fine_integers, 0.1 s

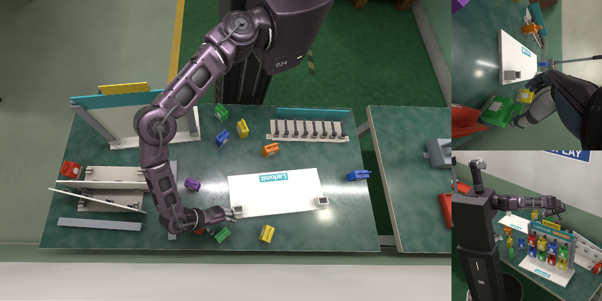R 462 -382 109, 56 15 -82, -27 96 0, 65, tips 12 1 105, 18 78 105, 3 78 105, -10 78 102, -23 80 90. Base. Camera 485 -410 920, -30 18 -94, 42 91 4
46181,-38151,10862,-3412,25056,1084,6478,1238,69,10468,1777,7806,10503,321,7807,10528,-1047,7822,10227,-2311,7958,8999,0,0,0

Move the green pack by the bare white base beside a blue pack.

47446,-39108,8144,-3339,25067,1068,6499,1243,135,10472,1769,7752,10495,328,7740,10495,-1044,7838,10226,-2302,7973,9009,-16,4,0
